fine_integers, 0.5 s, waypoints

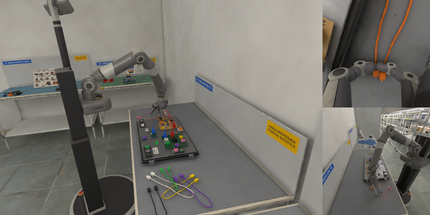R 607 13 5, -1 6 -100, -11 99 6, 0, tips 0 -13 159, 30 125 157, 0 8 162, -30 125 156. Base. Camera -148 -1444 739, 43 83 -36, 87 -48 -6
60735,1311,490,1740,-31311,-969,0,0,-1254,15857,3034,12501,15654,0,839,16165,-3034,12495,15648,0,0,0

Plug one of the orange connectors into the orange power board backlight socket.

61403,1611,2396,1880,-31283,-982,0,0,-834,15550,3034,11128,16746,0,-223,15591,-3034,11122,16739,-1,0,-3
